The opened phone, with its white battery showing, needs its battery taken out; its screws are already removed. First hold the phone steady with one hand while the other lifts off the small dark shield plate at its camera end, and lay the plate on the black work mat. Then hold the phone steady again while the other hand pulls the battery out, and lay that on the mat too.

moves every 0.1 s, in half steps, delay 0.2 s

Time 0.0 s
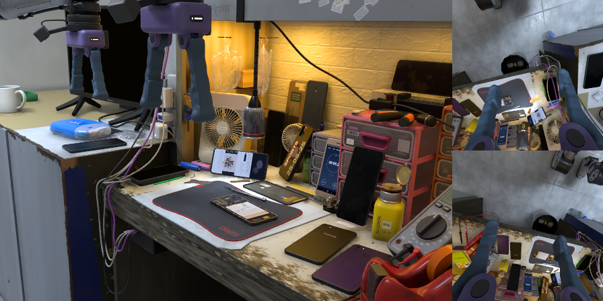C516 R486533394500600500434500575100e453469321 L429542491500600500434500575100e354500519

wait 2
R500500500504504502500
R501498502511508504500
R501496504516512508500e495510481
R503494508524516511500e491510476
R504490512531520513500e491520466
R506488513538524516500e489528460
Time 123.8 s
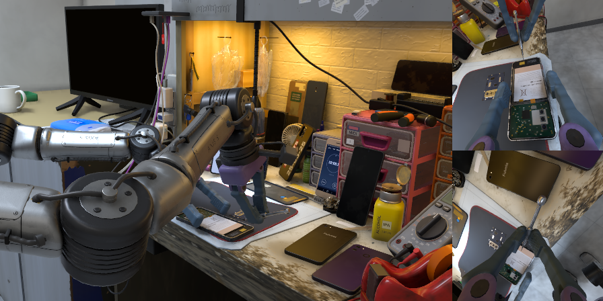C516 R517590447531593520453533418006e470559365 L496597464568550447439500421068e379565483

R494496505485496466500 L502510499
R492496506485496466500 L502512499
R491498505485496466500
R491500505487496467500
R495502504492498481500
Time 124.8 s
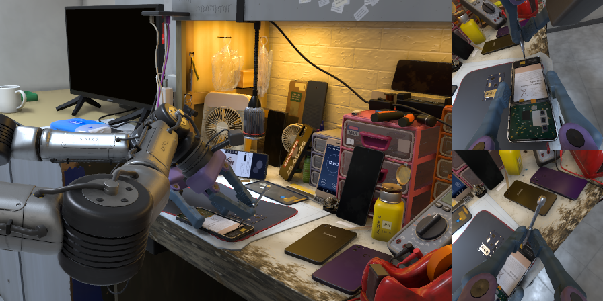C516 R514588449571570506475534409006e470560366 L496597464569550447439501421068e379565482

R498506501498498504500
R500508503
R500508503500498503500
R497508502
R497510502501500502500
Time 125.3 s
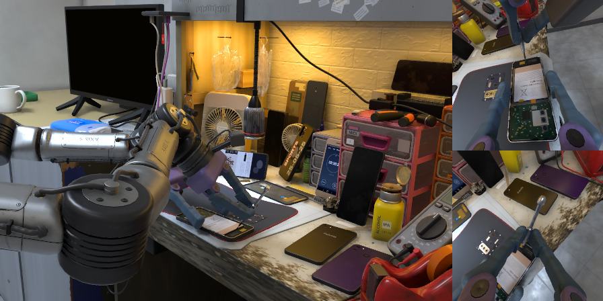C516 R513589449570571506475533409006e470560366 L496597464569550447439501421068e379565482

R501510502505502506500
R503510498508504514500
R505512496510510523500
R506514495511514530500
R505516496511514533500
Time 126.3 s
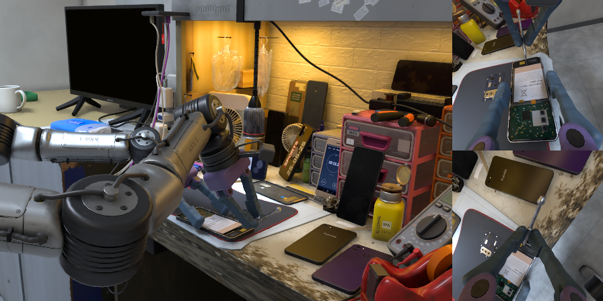C516 R515593447542590509451531418006e469561367 L496597464569550447439501421068e379565482

R500516500507510535500
R500516500505508535500
R501516502506506536500
R500516503507504535500
R500516503508504532500
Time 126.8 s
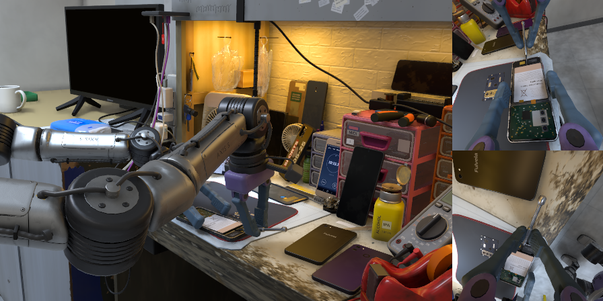C516 R516597446511599513436517425006e468560373 L496597464569550448439501421068e379565482

R500514503508502529500
R498512504508500527500
R498508504512500524500
R497502505519500521500
R495498507523500520500
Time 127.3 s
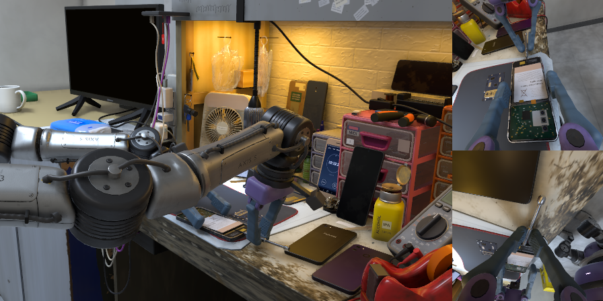C516 R516601445481596520431502428006e466557383 L496597464569550448439501421068e379565482

R493494508523500513500
R495492509521502504500
R493492508520502502500
R492494509520502502500
R495496509518502501500e503524462
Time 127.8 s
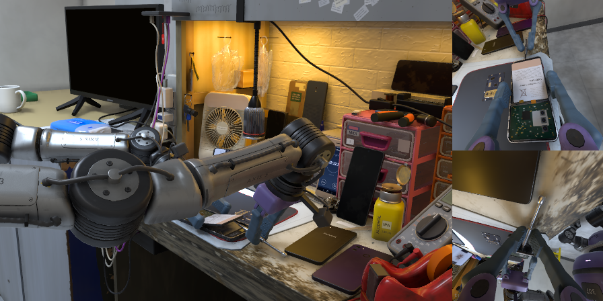C516 R516599446469587538430506429006e467558380 L496597464569550448439501421068e379565482

R493498508517502499500e503524465
R497500505510502500500e500514477
R497502502
hold
hold
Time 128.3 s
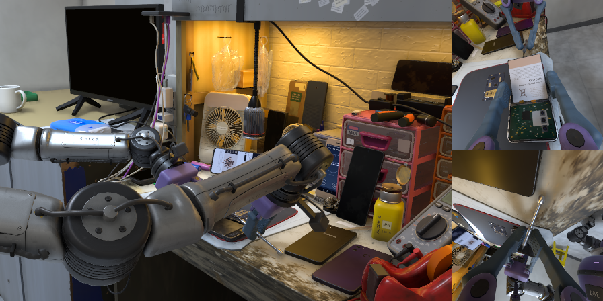C516 R514597448471581551428517432006e468564371 L496597464569550447439501421068e379564482

L497510500500500503491
hold
L499508498
hold
hold
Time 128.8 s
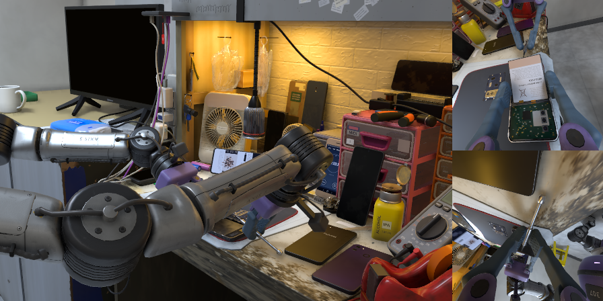C516 R514597448470581551428517432006e468564371 L496597464569550448439502421063e379565482

L499510498497500502495
hold
hold
hold
hold
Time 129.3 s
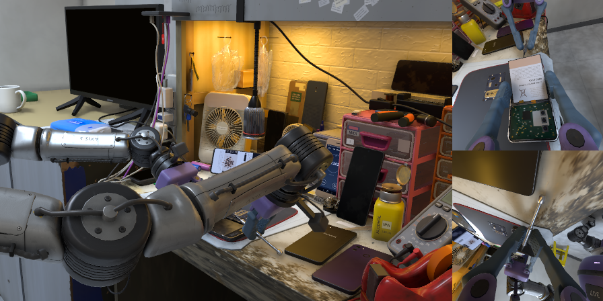C516 R514597448471581551428517432006e468564371 L496597464569549448439501421063e379564482

R505502496
R509500493497500500500
R508498494485500494500
R503500500473498488500
R497502505468498485500
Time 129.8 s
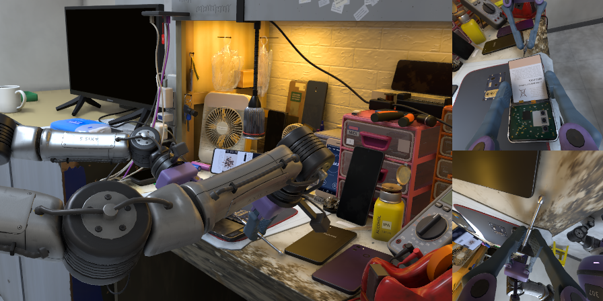C516 R515597447470581551428516432006e468564371 L496597464569549448439501421063e379564482

R490502510466498483500
R484502515468500485500
R477504523473500488500
R476506524481500495500
R476508524490500500500
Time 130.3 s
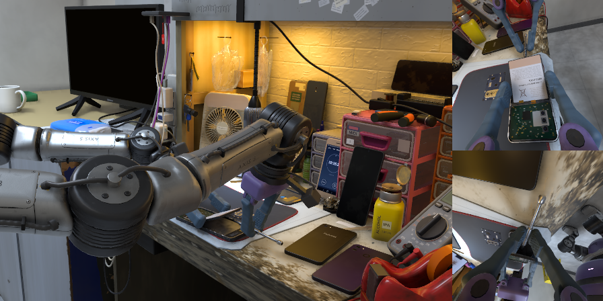C516 R513597449482595525430506428006e467558379 L496597464569549448439501421063e379564482

R484508515496500501500
R494510505
R498510501
R501510502
hold
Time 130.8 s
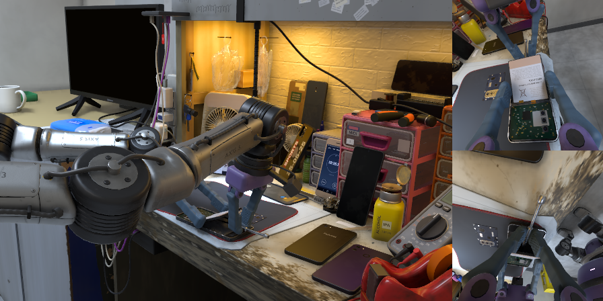C516 R508599453484598515431500428006e465558385 L496597464569549448439501421063e379564482

hold
hold
L497504500
L497498500
L497490500
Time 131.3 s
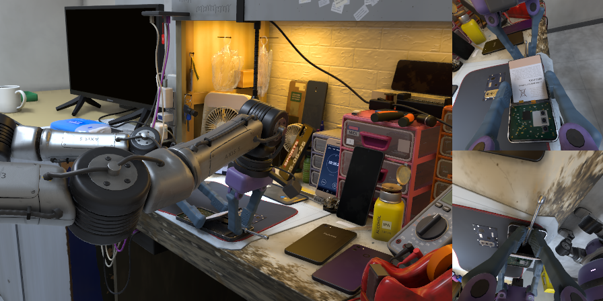C516 R508599454484598516431500428006e465558385 L496597464569549448439501421063e379564482

L497482502
L490474510
L482472519501498502500
L476480537505490509500
L475492548507484518500
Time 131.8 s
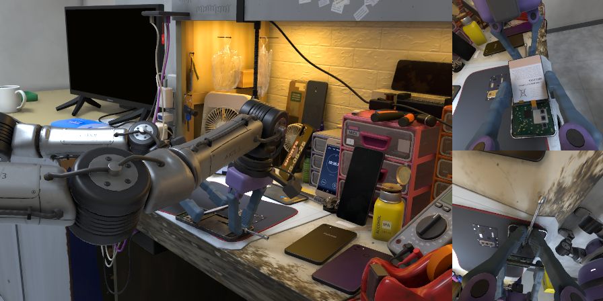C516 R508599454484597516431500428006e465558385 L495593464569550447439500421063e377565486

L477498551507480522500
L478502553509476524500
L478504553512476524500
L479506550510478525500
L479504550510476525500
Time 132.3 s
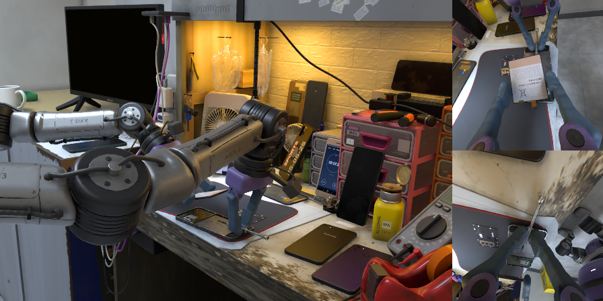C516 R508599454484597516431500428006e465558385 L489591475567562460451497413063e371561499

L478502553512476524500
L478502553512476524500
L479506550509476524500
L481514543509480521500
L484522538508484517500
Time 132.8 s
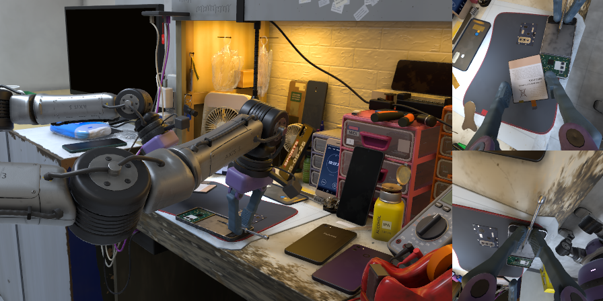C516 R508599454484597516431500428006e465558385 L482592491556581484475498403063e371553501

L491530520503490510500
L497530505
L500524500
L503514500
L502506499
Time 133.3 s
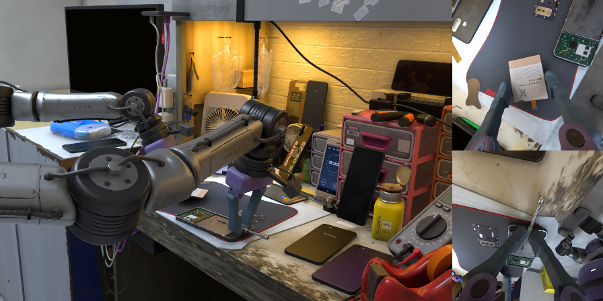C516 R508599454484597516431500428006e465558385 L478598499547588494488500401063e373551499

hold
hold
hold
L501502502500500500511
hold
